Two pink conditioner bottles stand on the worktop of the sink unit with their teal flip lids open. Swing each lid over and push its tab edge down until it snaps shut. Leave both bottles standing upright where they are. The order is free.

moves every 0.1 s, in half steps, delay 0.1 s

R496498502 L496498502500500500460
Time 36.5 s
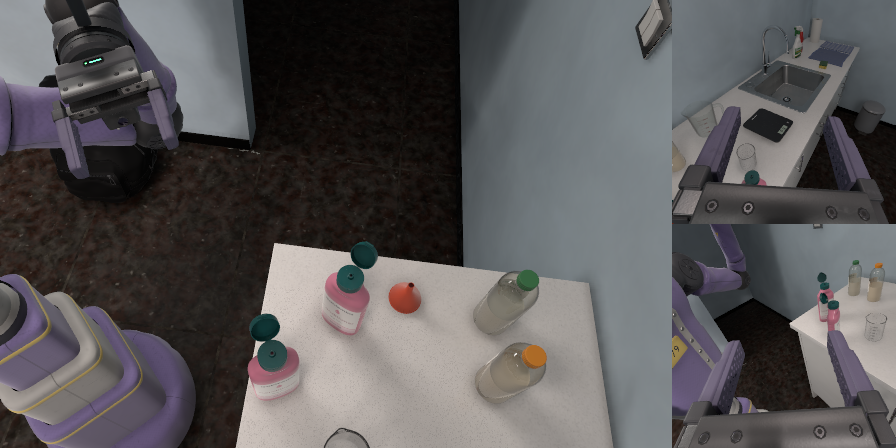C560 R391615242567507574574510433068e324639240 L458592316539507408408510462068e441643371

L502514500504496502460
L512540499511492509460
R498500502 L522566498517490513460
L530586498519488513460
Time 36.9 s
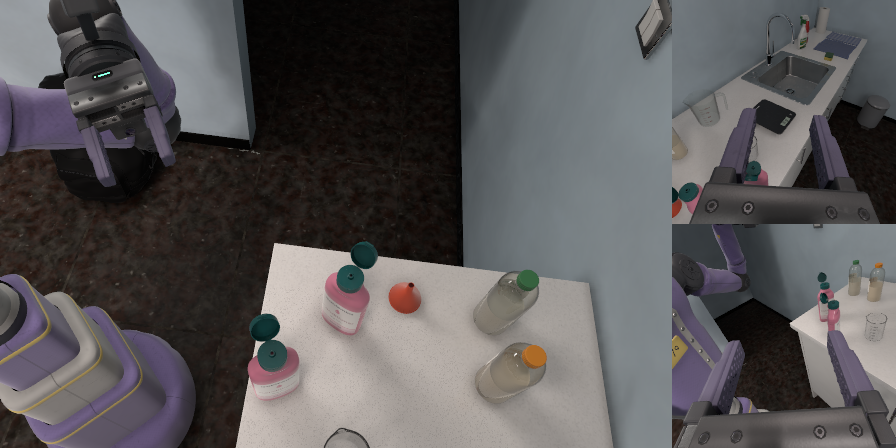C560 R391614242567507574574510433068e324639240 L461601315543516411410507458029e439647371

L534596497519486515471
L534598497519486515500
L532596496519486515500
L532596496521484516500
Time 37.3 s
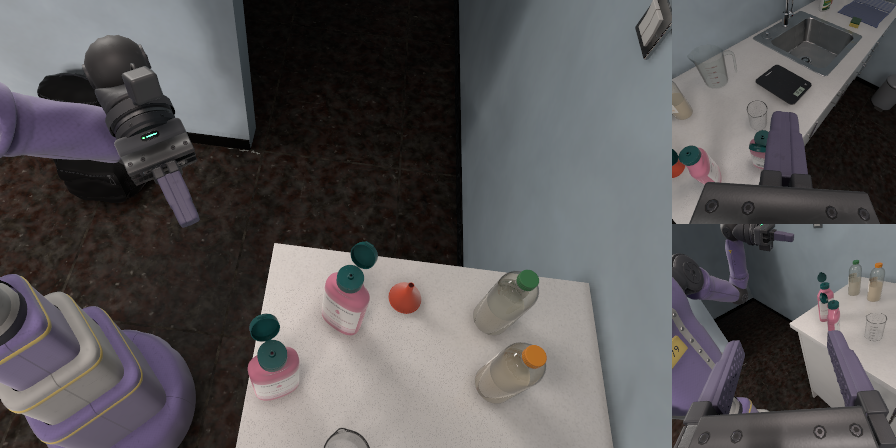C560 R391615242567507574574510433068e324639240 L470623314549533419414503449000e430657371

L532596496521484516500
L532598498519486515500
L530598498519486515500
L528598500519486515500
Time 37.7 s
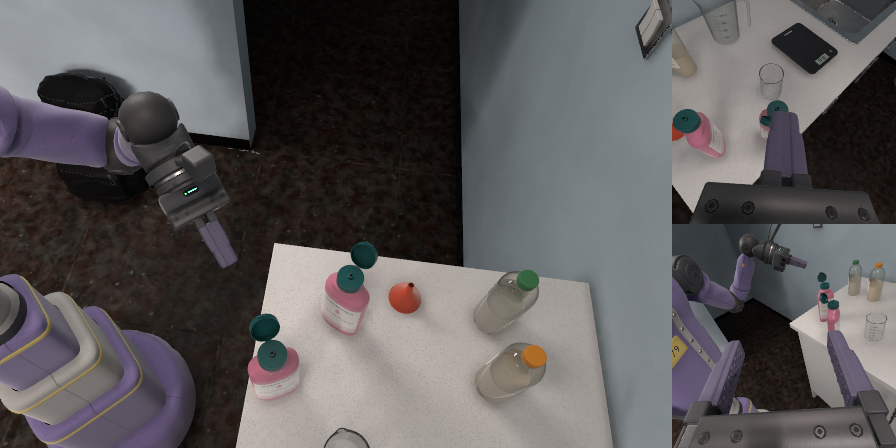C560 R391615242567507574573510433068e324639240 L477645313552551431420501441000e424662371

L524586502519486513500
L516568501519488513500
L508540501513492509500
L502514502
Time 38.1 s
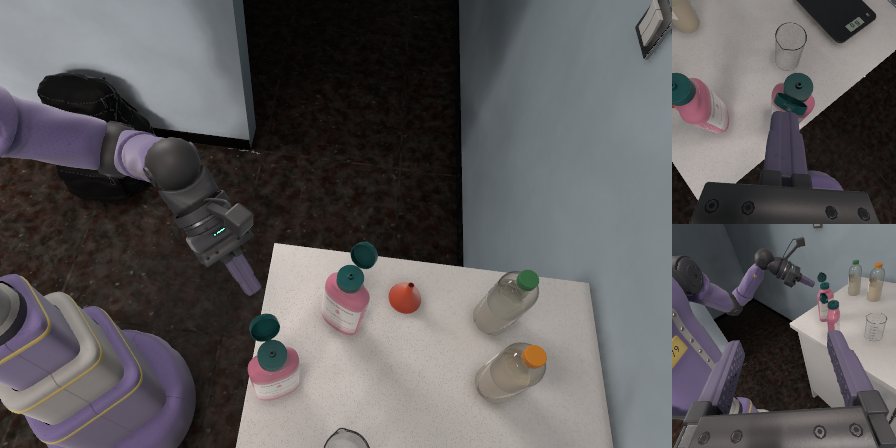C560 R391615242567507574573510433068e324639240 L482660313552564443425502434000e423662371

hold
L498498502500498500500
hold
hold
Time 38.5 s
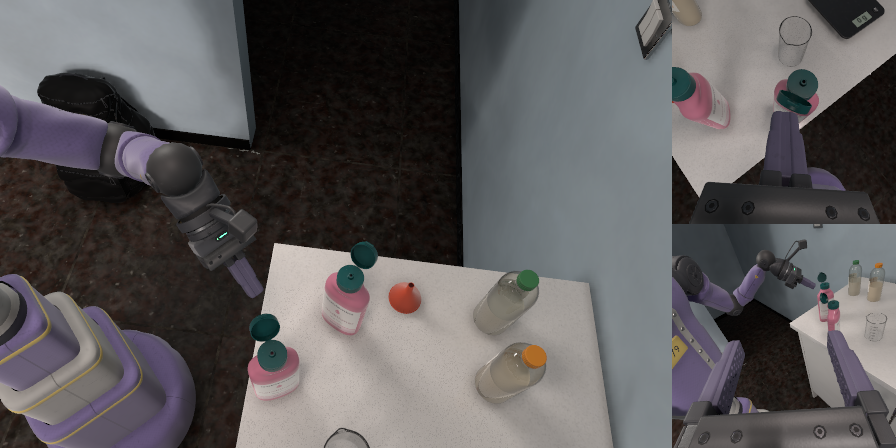C560 R391615242567507574573510433068e324639240 L482660313552564444425502434000e423662371

L498518500
L498550498
L500560494
L501548492
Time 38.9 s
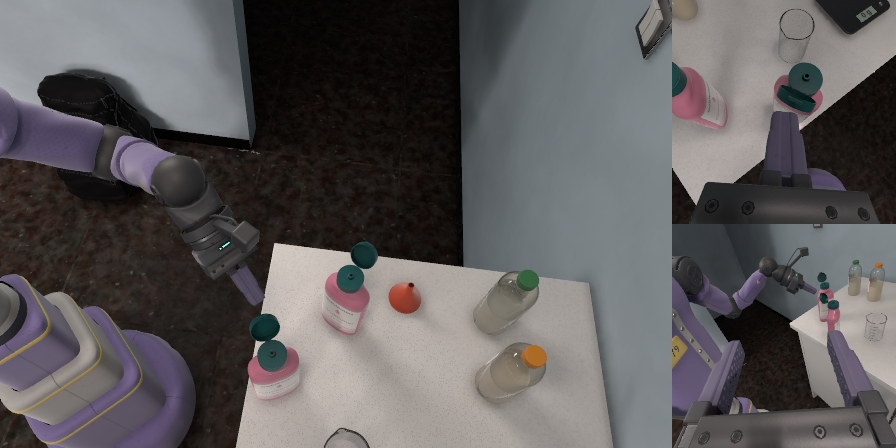C560 R391615242567507574574510433068e324639240 L482669312552564443425502434000e419665371

L501526492
L501502492
L503486490
L503482490
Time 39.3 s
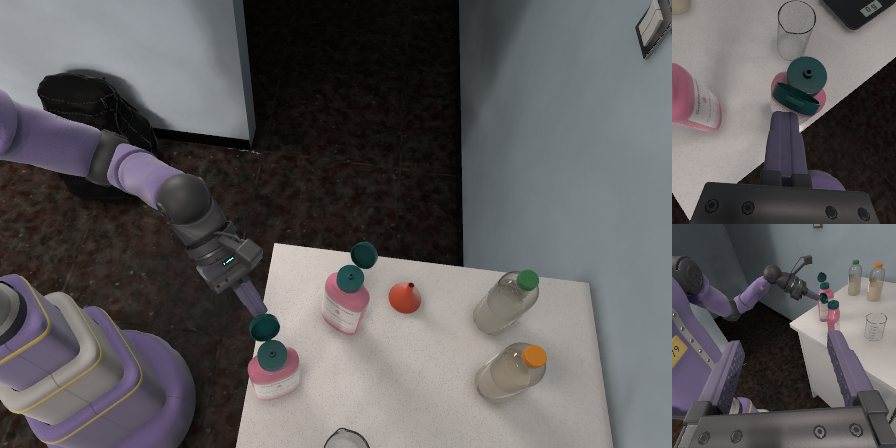C560 R391615242567507574574510433068e324639240 L483671309552564444425502434000e419666369

L503480488
L505482482
L506486476
L508490473
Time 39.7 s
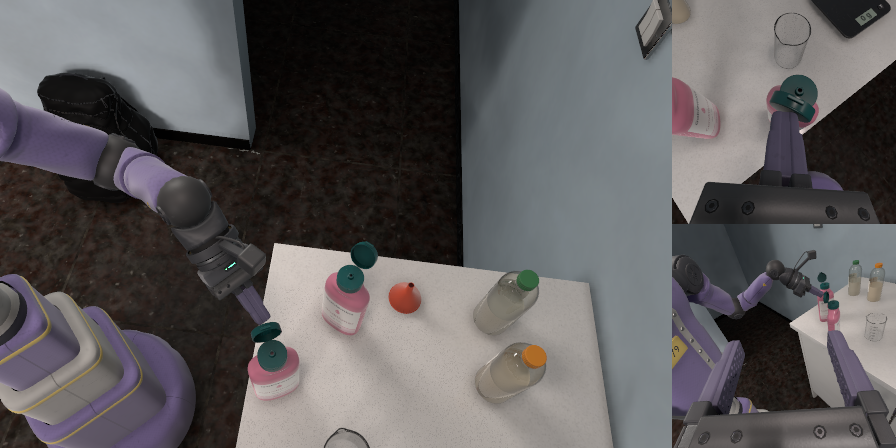C560 R391615242567507574573510433068e324639240 L485668305552564444425502434000e424665366

L511494467
L513498463
L511506467
L508514473
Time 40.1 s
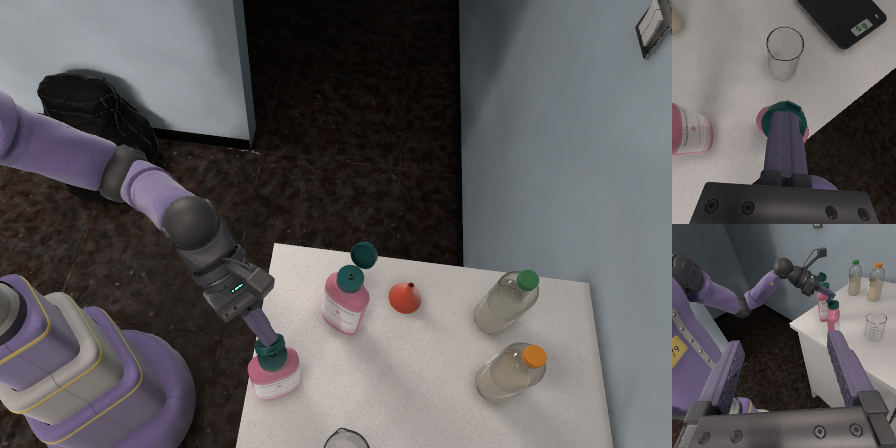C560 R391615242567507574573510433068e324639240 L488668297552564444425502434000e428664360

L503518482
L500520496
L500522504e493508491
L502524504
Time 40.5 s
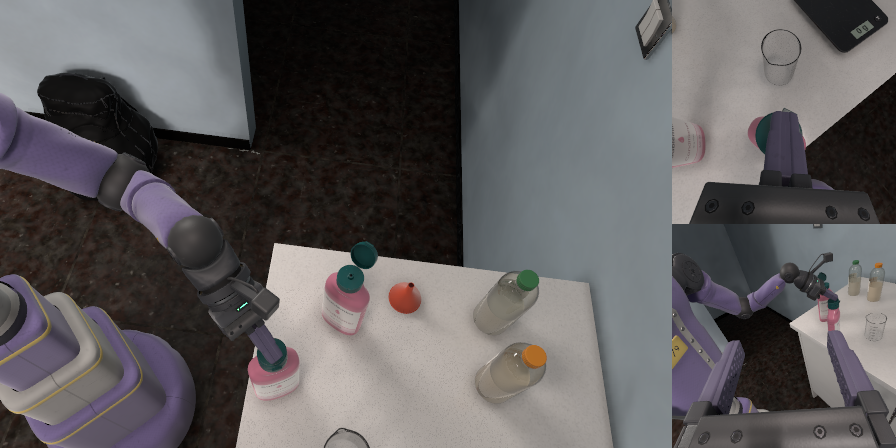C560 R391614242567507574574510433068e324639240 L489672295553563443425502434000e427665358

L504526502
hold
L506526500
hold
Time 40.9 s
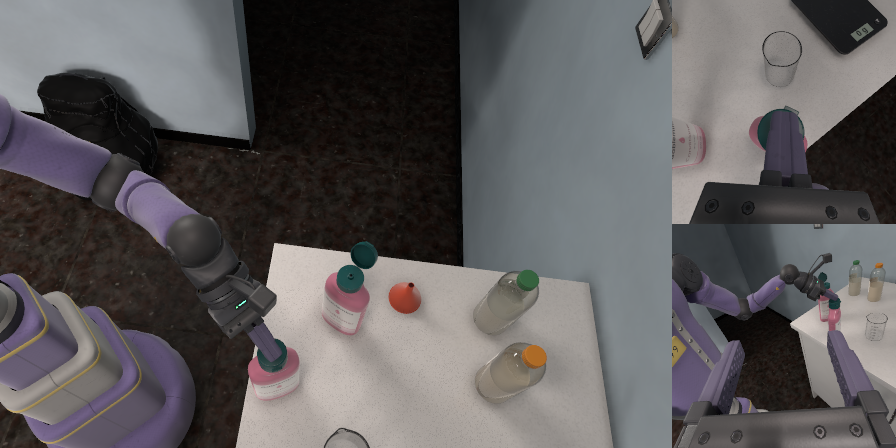C560 R390615242567507574574510433068e325639240 L489672295554562443425503434000e427665357

hold
L498518502
L496498502
L498472504
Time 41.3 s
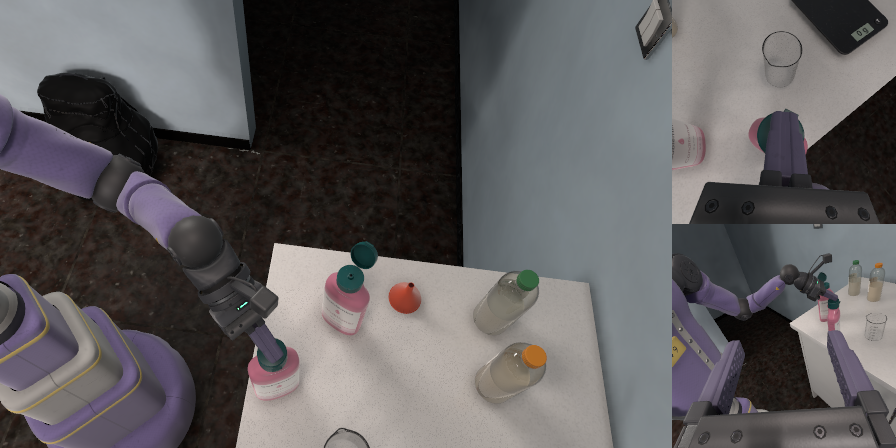C560 R391615241567507574574510433068e325639240 L489672295553563443425502434000e427665357

L514452523
L530452548500496500500
L545460570500494498500
L554470578500494498500
